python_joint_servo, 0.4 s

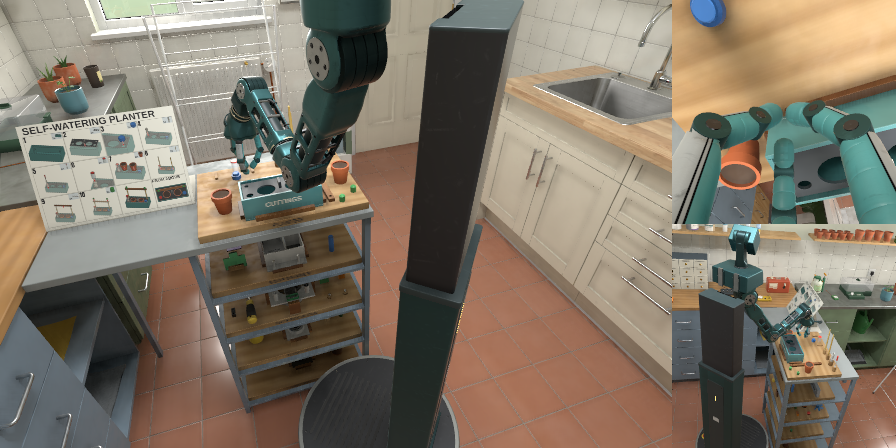R joints 30 26 101 14 -90 163, 507 -212 118, 0 0 -100, -99 13 0, 18, tips 0 -11 152, 9 5 153, -26 15 153. Torso joints 773. Base. Camera -188 588 661, 36 -71 -61, -90 -43 -4
arm.servo_j([0.517, 0.459, 1.768, 0.247, -1.568, 2.839])
arm.gripper.move(0.018)
arm.move_thumb(0.000, -0.011, 0.152)
arm.move_index(0.009, 0.005, 0.153)
arm.move_middle(-0.026, 0.015, 0.153)
torso.move(0.773)
base.move(0.000, 0.000, 0.000)

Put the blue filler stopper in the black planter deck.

arm.servo_j([0.529, 0.492, 1.706, 0.326, -1.570, 2.731])
arm.gripper.move(0.025)
arm.move_index(0.008, 0.005, 0.153)
arm.move_middle(-0.037, 0.021, 0.153)
